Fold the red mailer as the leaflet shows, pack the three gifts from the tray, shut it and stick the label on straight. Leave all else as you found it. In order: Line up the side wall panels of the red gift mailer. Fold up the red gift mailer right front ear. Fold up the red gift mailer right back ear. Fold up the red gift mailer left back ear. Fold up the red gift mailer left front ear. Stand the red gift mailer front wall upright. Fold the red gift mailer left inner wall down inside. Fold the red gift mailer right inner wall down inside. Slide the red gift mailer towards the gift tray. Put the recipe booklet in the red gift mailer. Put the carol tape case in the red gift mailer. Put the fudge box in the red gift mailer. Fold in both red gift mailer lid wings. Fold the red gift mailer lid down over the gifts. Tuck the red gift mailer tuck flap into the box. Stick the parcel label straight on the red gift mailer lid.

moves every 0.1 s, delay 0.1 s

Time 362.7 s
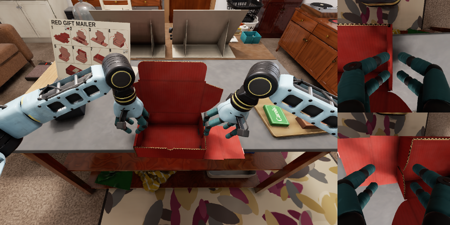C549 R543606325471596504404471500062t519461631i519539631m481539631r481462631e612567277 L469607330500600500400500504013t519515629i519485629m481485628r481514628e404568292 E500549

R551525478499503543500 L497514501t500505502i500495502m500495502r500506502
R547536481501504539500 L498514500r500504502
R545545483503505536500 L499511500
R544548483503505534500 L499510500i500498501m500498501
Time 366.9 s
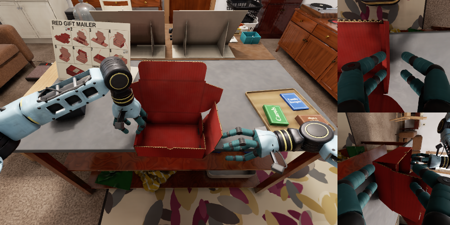C548 R544608312408539506461408503062t519461631i519539631m481538631r481461631e624573240 L467610332501600500400501504025t519520631i519479631m481479631r481521631e403569292 E500549

R461502502499499479500
R471505501499499471500 Lm500493502
R480508501499500466500
R485509502499500464500
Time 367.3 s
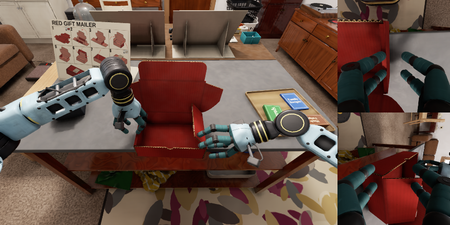C548 R529608312419559502441419502062t519461631i519539631m481540631r481461631e621579251 L467610332501600500400501504025t519520631i519479631m481479631r481521631e403569292 E500549

R490511503498499466500m500500501
R494512506496497469500
R498510514496497478500
R500507524m500498500 Li500492503
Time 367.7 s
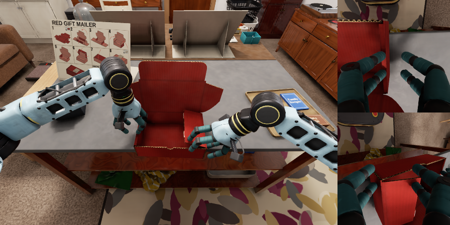C548 R526611313448586500414448502062t519461631i519539631m481542631r481461631e613583267 L467610332501600500400501504026t519520631i519479631m481478631r481521631e403569292 E500549

R501504530m500497500 Lm500494502
R501502531 L500509499
R501502522m500497500
R500502512m500497500 Lm500495502
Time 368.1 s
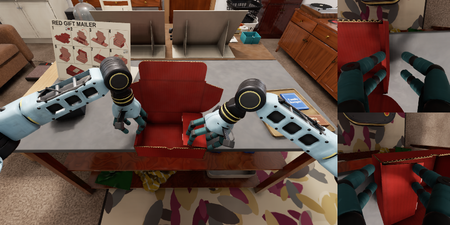C548 R526613322457590497410457502062t519461631i519539631m481541631r481461631e606585276 L467610332502600500400502504026t519520631i519479631m481478631r481521631e403569292 E500549

Rm500496500 Li500493502
hold
hold
R497511500502502490500t500511500i500489500m500489500r500511500
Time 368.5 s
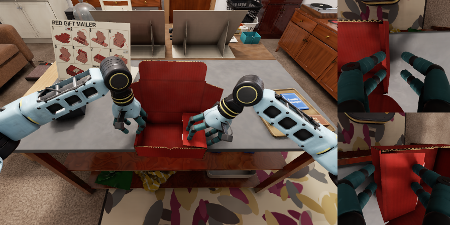C548 R526613325457590497410457502062t519461631i519539631m481540631r481461631e604585277 L467610332502600500400502504026t519520631i519479631m481479631r481521631e403569292 E500549

R495520499503503482500t500512500i500488500m500488500r500512500
R495524499503503476500t500512500i500488500m500488500r500512500
R497521499501502477500t500501500i500499500m500499500r500501500 Lm500495501
R498517499500501478500t500505499i500494499m500495499r500508499
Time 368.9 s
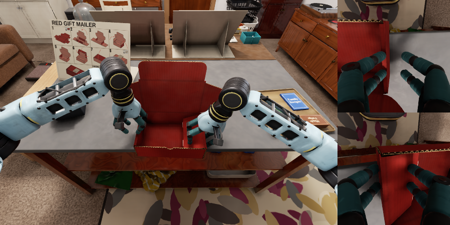C548 R526618325476597500403476503044t519470631i519530631m481531632r481469631e600585281 L467610332501600500400501504025t519520631i519479631m481479631r481521631e403569292 E500549

R499514500500500480500
R501511500500500483500t500507499i500492499m500493499r500509499e483491518
R501510500500500485500t500507499i500493499m500493499r500509498e487486517
R501509500499500487500t500509499i500492499m500490498r500511498e489485515
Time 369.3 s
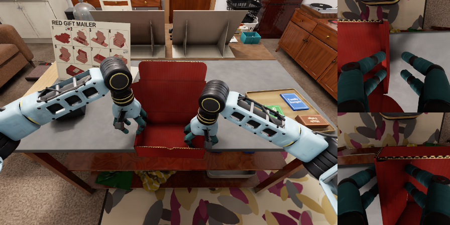C548 R527622324499600500400499504035t519473631i519525630m481526631r481473631e593584288 L467610332502600500400502504025t519520631i519479631m481479631r481521631e403569292 E500549

R501508500499500489500t500509498i500492498m500490497r500512497e491488512
R501508499499500492500t500509498i500491498m500490497r500512497e494489509 Lm500496502
R502508499t500510498i500491498m500491498r500513497e499492505
R502507499500500500500t500510498i500491498m500492498r500513497
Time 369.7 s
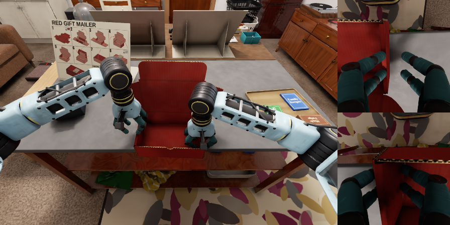C548 R528624324511599500401511504022t519480630i519518629m481518629r481479629e590580292 L467610332501600500400501504025t519520631i519479631m481479631r481521631e403569292 E500549

R504508499500500505500i500490498m500491498r500514497
R505508500500500508500t500510497i500488497m500489497r500514496
R506509499500500511500i500486496m500487496r500515495 Li500494502
R506509499500500511500t500509497i500485495m500485495r500515495
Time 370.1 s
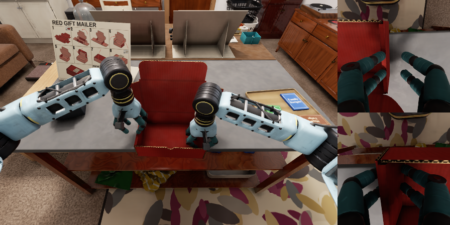C548 R529624325506600500400506504020t519483629i519518629m481518629r481483629e593578291 L468610332502600501400502504026t519520631i519479631m481478631r481521631e403569292 E500549

R506509499500500510500t500509497i500483493m500484494r500516494
R505508500499500504500t500509497i500481493m500482493r500516494 Lm500497501
R505507500499499498500t500509497i500479492m500481493r500516494
R504507500499500495500t500510497i500478491m500479492r500517493
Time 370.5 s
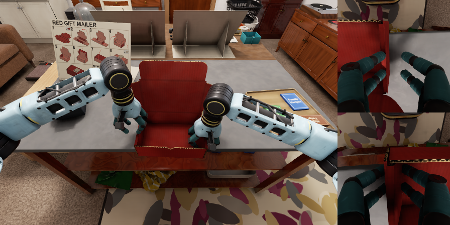C548 R530624325496600501400496504018t519485628i519519630m481519630r481485628e598579287 L468610332502600501400502504026t519520631i519478631m481478631r481521631e403569292 E500549

R503508499i500477490m500478491r500518492
Rt500510496i500476489m500477490r500518492 Li500495502m500498501
R503508499t500510496i500477490r500519491
Rt500510495r500518491 Lm500498501
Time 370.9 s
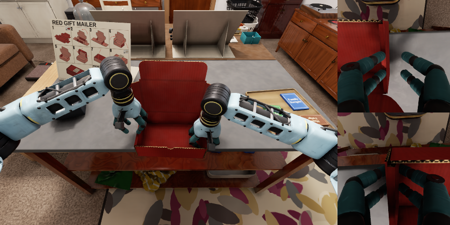C548 R531625324500600500400500504005t519489627i519511627m481511627r481490627e597579288 L468610332502600500400502504026t519520631i519479631m481479631r481521631e403569292 E500549

Rt500512495i500482492m500483492r500520490
Rt500513495i500481491m500482491r500521489 Li500495503
Ri500479490m500480490r500522489
Rt500513494i500478488m500479489r500522488
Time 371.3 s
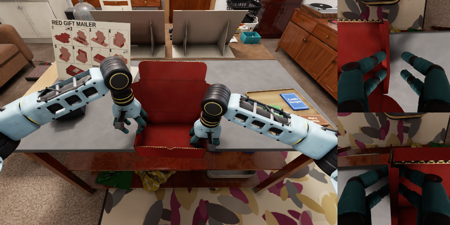C548 R531625324500600500400500504003t519491627i519511627m481511627r481491626e597579288 L468610332502600500400502504025t519520631i519480631m481479631r481521631e403569292 E500549

Rt500510496i500482492m500483492r500517492
R499505500t500503499i500494498m500494498r500506498 Li500494502
Rt500499500i500501500m500501500r500499500
R499504500t500498500i500502500m500502500r500498500
hold
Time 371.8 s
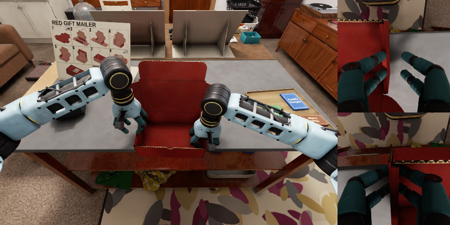C548 R531625324501600500400501504005t519490627i519511628m481512628r481490627e597579288 L468610332502600500400502504025t519520631i519480631m481479631r481521631e403569292 E500549

R500501500 Lm500497502
R500497499
R499484499 Li500493502
R499469500
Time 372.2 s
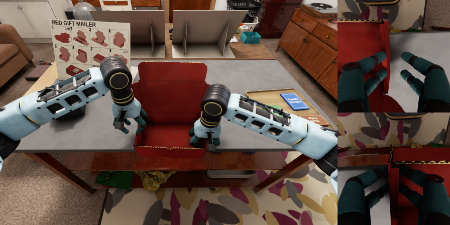C548 R531625324500600500400500504009t519488627i519513628m481513628r481488627e597579288 L468610332502600500400502504025t519520631i519480631m481479631r481521631e403569291 E500549

R499455505i500500499e499475511
R501452509e501463513
R509464514e506463508
R517482514t500499500i500500501e509475501
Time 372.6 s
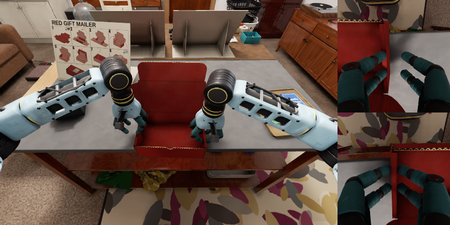C548 R531612325500600500400500504009t519488627i519513627m481513628r481488627e597572290 L468610332502600500400502504025t519520631i519479631m481479631r481521631e403569291 E500549

R516499511t500495502i500504502m500503502r500496502
R509509506t500493503i500505503m500505503r500493503 Lm500497501
R502513502t500494503i500506503m500506503r500492503
R500514500t500496502m500505502
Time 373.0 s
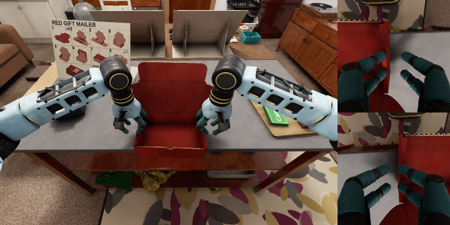C548 R535608329500600500400500504016t519484629i519516629m481515629r481486628e599567290 L467610332502600500400502504025t519520631i519479631m481479631r481521631e403569291 E500549

R500511500t500497501i500503501r500496502
R500512500500500500500i500503501m500504501r500498501 Lm500497501
Ri500504502m500505502
R501510500i500505502m500506502 L500508499
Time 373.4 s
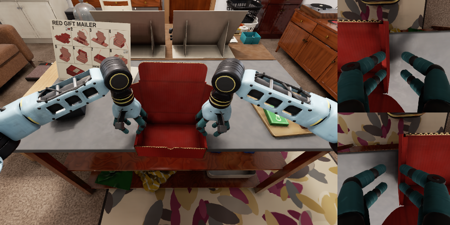C548 R535610330499600500400499504021t519480631i519517629m481517629r481480631e600568290 L468610332502600501400502504026t519520631i519479631m481479631r481521631e403569292 E500549

R501501500i500506503m500507503 L500500500
R499493500i500507503m500508503 L502492500
R491490500i500507503m500508503 L510489500
R483492499m500504501 L518491498i500499500m500500499
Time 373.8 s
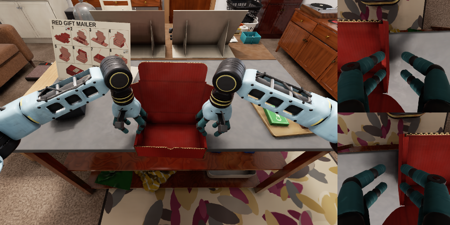C549 R535609329499600500400499504025t519479631i519520631m481520631r481480631e600567290 L467609332501600500400501504028t519520631i519476632m481477632r481521631e404569291 E500549

R485508498i500499499m500499499 L516508497t500501500i500504498m500502499
R491526498m500497499 L509526497i500505498
R497539499i500497499 L502539499
R500541499 L500541499
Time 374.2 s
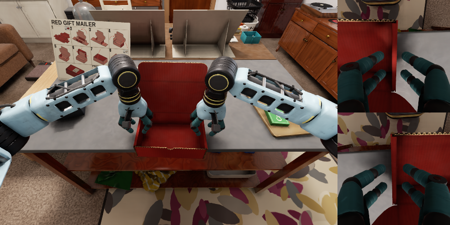C549 R531610329500600500400500504027t519479631i519522631m481523631r481480631e596568292 L472610331500600500400500504028t519521631i519477631m481478631r481521631e407570293 E500549

R500529499 L499529499
L500515499
hold
R500502499
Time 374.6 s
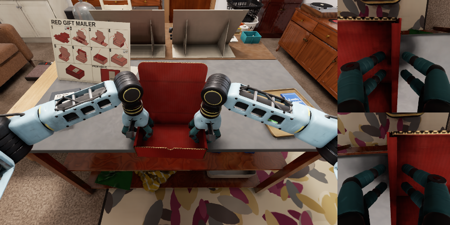C549 R531621329500600500400500504025t519479631i519521631m481521631r481480631e596572290 L472621331500600500400500504027t519521631i519478631m481478631r481521631e407574292 E500549

hold
hold
hold
R500501498 L499501498
hold
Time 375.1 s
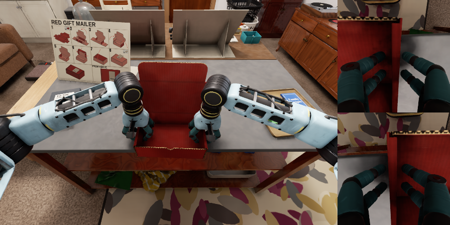C549 R531621329500600500400500504025t519479631i519521631m481521631r481480631e596572290 L472621331500600500400500504027t519521631i519478631m481478631r481521631e407574292 E500549

R501501498
hold
hold
hold
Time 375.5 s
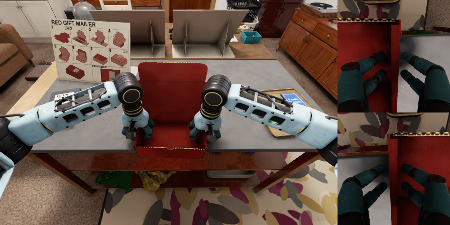C549 R531621329500600500400500504025t519479631i519521631m481521631r481480631e597572290 L472621331500600500400500504027t519521631i519478631m481478631r481521631e407574291 E500549

R500503499t500505500i500495500m500495500r500504500 L500503499t500495500i500506500m500506500r500495500
R500505500t500509500 L500505499t500490500i500510500m500510500
R500506500t500504500i500495500m500495500r500504500 L500506499t500496500i500505500m500505500r500495500
R499504500500499500500t500504500i500495500m500495500r500504500 L500505499t500495500i500505500m500505500r500495500
R499503503t500503500i500495500m500495500r500504500 L499503502t500499500i500501500m500501500r500498500
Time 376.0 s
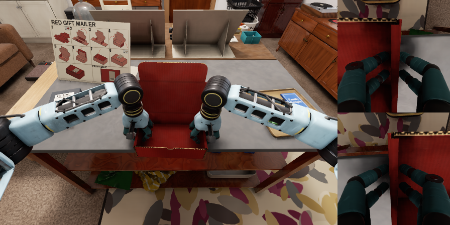C549 R531622329500600500400500504015t519486631i519517631m481517631r481483631e597573290 L472622331500600500400500504013t519514631i519485631m481485631r481516631e407574291 E500549

R497501507m500496500r500504500 L497502505500499500500t500494497i500510496m500510496r500491496
R495501517500498500500t500502499i500496498m500495498r500504499 L494501512500497500500t500486494i500521490m500521490r500480490
R492501524500497500500t500507497i500489495m500489495r500511496 L492501517500496500500t500481491i500527485m500528484r500473485
R493501523500496500500t500511495i500483492m500483492r500516493 L493501517t500483492m500525486r500476487
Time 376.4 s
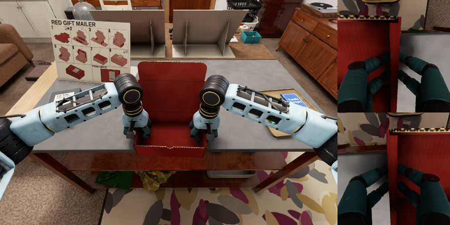C549 R530623331500600500400500503008t519488631i519512631m481512631r481487631e595573291 L471623333500600500400500502005t519511630i519490629m481490630r481511629e407574292 E500549

R494501516r500515493 L495501512501498500500i500523487
R497500508t500511495i500484492m500484492r500516492 L498500506501499500500t500485493i500522488m500523487r500478488
Ri500485493m500485493 Lm500522488r500479489
Rr500515493 L500500500t500486493
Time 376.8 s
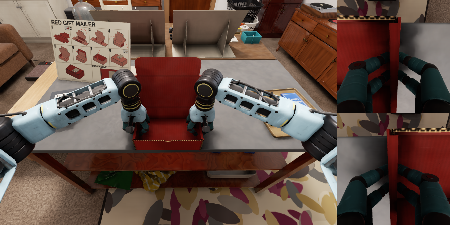C549 R528623338500600499400500499004t519490630i519510630m481510630r481489630e590573294 L469623338500600500400500499004t519510629i519491629m481491630r481510629e408574292 E500549

R500500499501500500500t500510496 Li500521489
Lt500486494m500521489r500480490
hold
R500501499 Li500520489 B500499500
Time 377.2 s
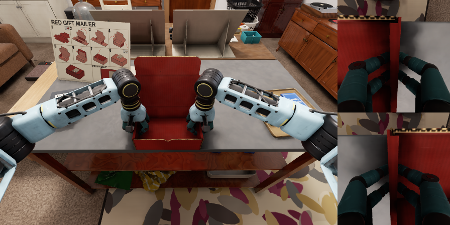C549 R528623338500600500400500499004t519490630i519510630m481510630r481489630e590572294 L469623338500600500400500499004t519510630i519491629m481491630r481510629e408574292 E500549

B502493500
B506481500
Lt500487494i500519490m500520490r500481491 B510467501
Lm500519490r500482491 B514454501
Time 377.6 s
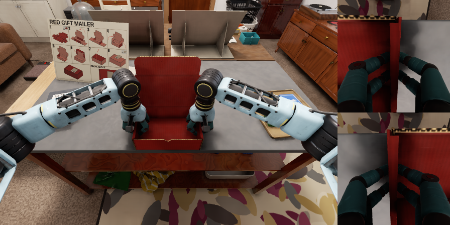C549 R529623339501600500400501499004t519490630i519510630m481510630r481489630e590573294 L470623338501600500400501499004t519510630i519491629m481490630r481510629e408574292 E500549

Li500518491 B516445501
B518440501
B518440501
B517442501
